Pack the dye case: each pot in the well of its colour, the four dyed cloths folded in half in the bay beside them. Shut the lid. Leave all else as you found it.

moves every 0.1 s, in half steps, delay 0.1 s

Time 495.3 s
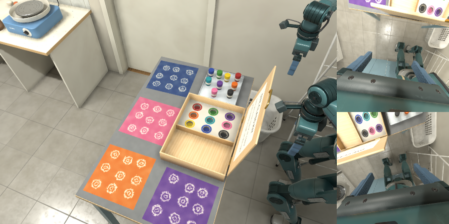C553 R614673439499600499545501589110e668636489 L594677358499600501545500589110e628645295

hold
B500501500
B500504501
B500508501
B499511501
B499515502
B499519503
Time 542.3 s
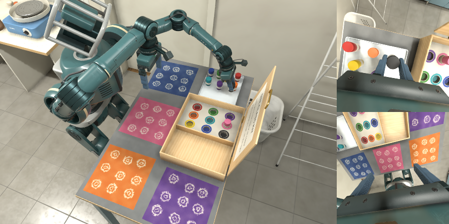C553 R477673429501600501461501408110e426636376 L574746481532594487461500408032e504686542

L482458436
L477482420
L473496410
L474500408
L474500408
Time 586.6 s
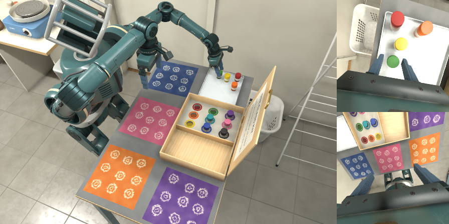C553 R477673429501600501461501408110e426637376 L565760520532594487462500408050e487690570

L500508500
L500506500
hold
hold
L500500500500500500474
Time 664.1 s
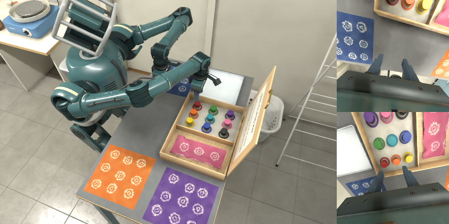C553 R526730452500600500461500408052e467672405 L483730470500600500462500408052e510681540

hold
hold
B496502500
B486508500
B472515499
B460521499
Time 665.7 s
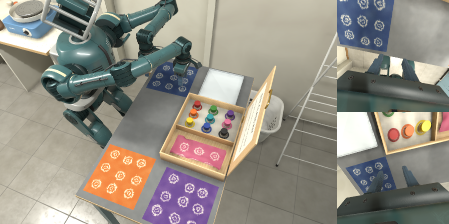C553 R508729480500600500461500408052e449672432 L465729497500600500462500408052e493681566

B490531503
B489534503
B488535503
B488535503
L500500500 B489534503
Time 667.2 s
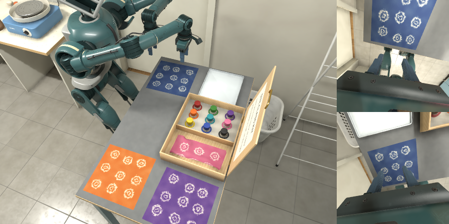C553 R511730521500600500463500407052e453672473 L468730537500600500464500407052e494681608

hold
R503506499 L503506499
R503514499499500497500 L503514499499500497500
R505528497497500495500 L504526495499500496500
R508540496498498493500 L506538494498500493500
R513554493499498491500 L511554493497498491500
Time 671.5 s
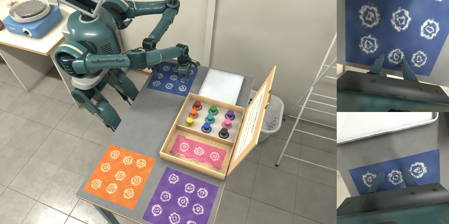C553 R517770518517598494466501406047e457690473 L473770532517598494466501406047e496702602

R498508499499500502497
hold
R500508500500500500496 L501504503502500501494
hold
L501506503
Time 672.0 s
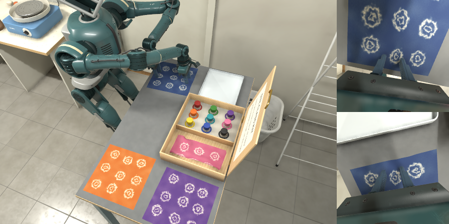C553 R517770518517598495466501406037e457690473 L473770533518598494466500406036e496702603

hold
R498510499499500502494 L499506502502500501494
hold
R500508500
L501506503
R498508499500500500494 L501506503500500500494
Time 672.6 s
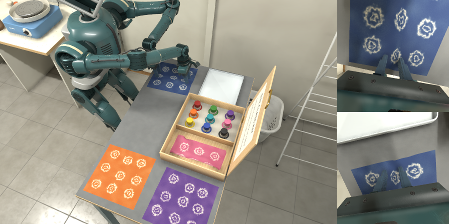C553 R517770518517598494466501406031e457690473 L473770533517598494466501406030e496702602

hold
hold
R500510500499500502497
hold
R500508500
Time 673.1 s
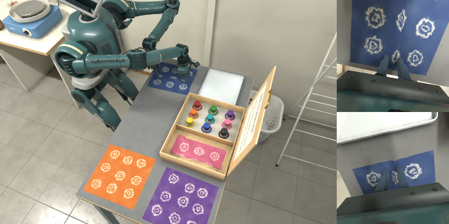C553 R517770518517598494466501406023e457690473 L473770533518598494466500406025e496702603

R498508499500500500496 L499506502502500501494
hold
hold
hold
R500508500499498502494 L501506503502500501494
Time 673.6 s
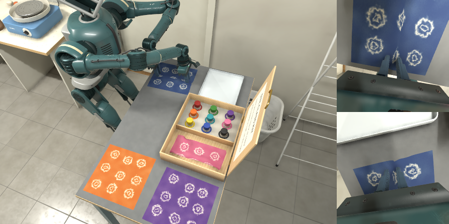C553 R517770518517598495466501406019e457690473 L473770533518598494466501406020e496702602

hold
R500508500500500500500
L501506503500500500500
R498508499500500500495 L501506503500500500495
hold
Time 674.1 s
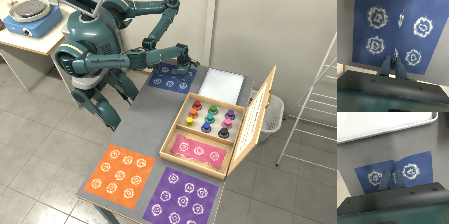C553 R517770518517598495466501406014e457690473 L473770533518598494466500406014e496702602

hold
hold
R500508500499500502495 L502506501502500501495
L502506501502500501495
hold
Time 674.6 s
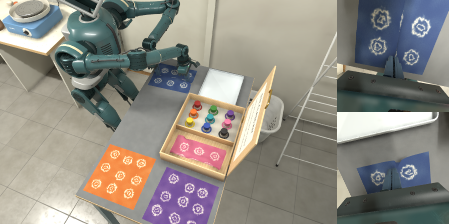C553 R517770518517598495466501406000e457690473 L473770533517598495466501406001e496702602

L500506500
hold
hold
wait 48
R500506500499500502509 L499504502499500502509
R501506498501500504500 L499504502501500504500
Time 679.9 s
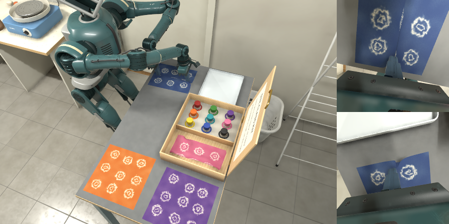C553 R517770518517598495466501406000e457690473 L473770533518598495466501406000e496702602

R498506499503500505511 L501506503503500505512
R497506501503500505500 L501504503503500505500
R499506502502500507506 L501504503503500505506
R499506502502500507500 L501506503503500505500
R500506500502500507506 L501506503505500506506
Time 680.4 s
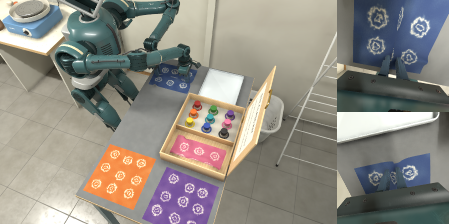C553 R517770518513599496466501406018e457692473 L473770533514599496466500406018e496702603

L501504503504500508500
R499506502503500505507 L501504503502500507507
R499506502502500507500 L499504502503500505500
R499506502502498507506 L499504502503500505506
R499506502503498505500 L499504502502500507500
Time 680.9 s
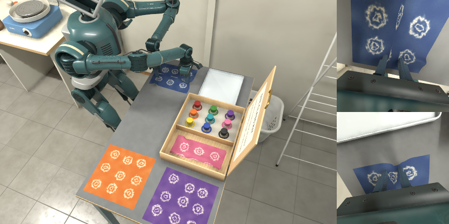C553 R517771518507600498465501406030e457694474 L473770533508600498466501406030e496702603

R499506502503500505506 L501504503502500507506
R499506502502500507500 L501504503503500505500
R500508500502500507506 L499504502503500505506
R500506500502500507500 L499504502502500507500
R499506497501500504506 L500504500503500505506
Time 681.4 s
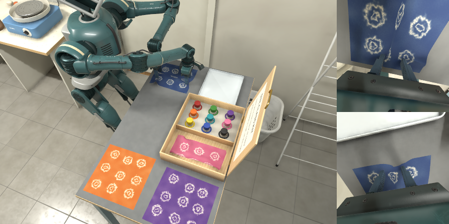C553 R517771518502600500466501406046e457696476 L473770533503600500466501406047e496702603

hold
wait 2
L500506500
R500508500
hold
L500504500
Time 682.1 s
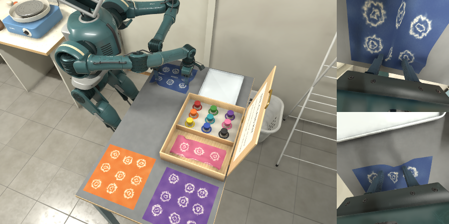C553 R517771518501600501466501406051e457697477 L473770533501600500466501406052e496702603

R498506499
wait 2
R500502500 L500500500
R500496500 L500494500
R500492500 L500490500
R498488499 L500486500
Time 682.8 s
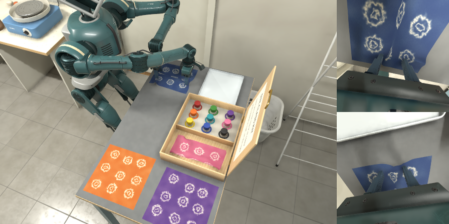C553 R517770518500600501466501406052e457696477 L473770533501600501466501406053e496702603

R500488500 L500488500
R500492500 L500492500
R500496500
hold
hold
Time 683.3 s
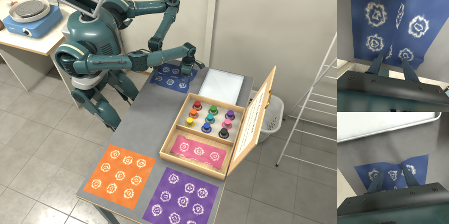C553 R517768518500600500466501406052e457695476 L473767533501600501466501406053e496701603

hold
R499502502500504500510 L503502503499504502510
R501504504500508500500 L505504510499508502500
R502508507500508500500 L508506515500508500500
R502512507 L508510515
R501514503500502500500 L507514511
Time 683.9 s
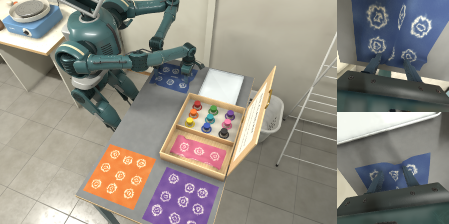C553 R517769519500600501462501408052e457696477 L475768535501600501461501408063e496701606

R500518500 L502518507
R500516500 L499516502
R500514500 L500512500
R500512500 L499510502
R500510500 L499508502
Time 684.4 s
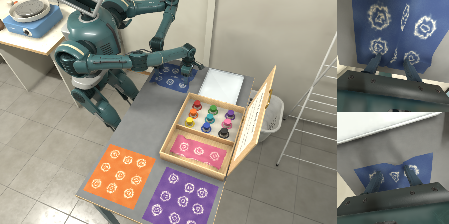C553 R517771519501600500461501408062e457697478 L475770536501600500461500408062e495702607

R500508500
L500506500
R500506500
L500504500
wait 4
R500504500500500500506 L500506500500500500506
hold
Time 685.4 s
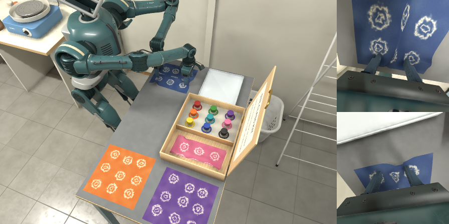C553 R517771519500600501461501408062e457697478 L475770536501600500461500408062e495702607

hold
L499504502
R498502499499500502506 L499504502501500503506
hold
R499504502 L500506500
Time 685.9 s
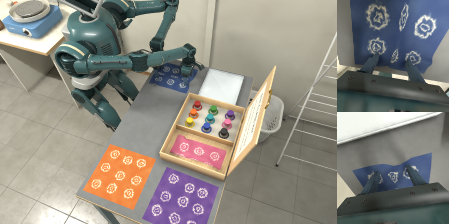C553 R517771519500600500461500408074e457697478 L475770536500600500461500408073e495702607

R499506502
R499506502500500500507 L500504500500500500507
hold
L499506502
hold
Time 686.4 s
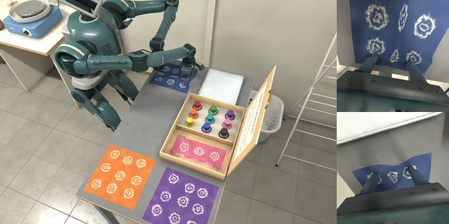C553 R517771519501600500461501408080e457697478 L475770536501600500461500408080e495702607

R500506500499500502506 L499504502502500501507
hold
L500506500
R499506502500500500500
R499506502500500500507 L500506500500500500506
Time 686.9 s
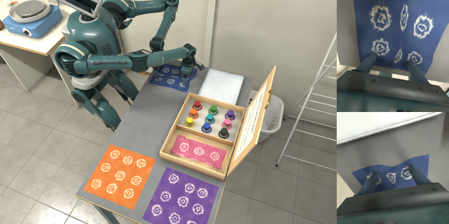C553 R517771519500600501461501408085e457697478 L475770536501600500461500408086e495702608

L500504500
hold
hold
R499506497499500502506 L500506500502502501507
hold
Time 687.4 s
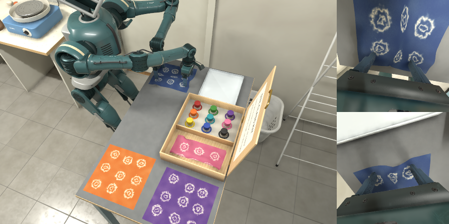C553 R517771519500600500461501408095e457697478 L475770536501600500461500408095e495702608

hold
R500508500500500500500 L498504499
R500506500500500500506 L498504499502500501506
hold
hold
hold
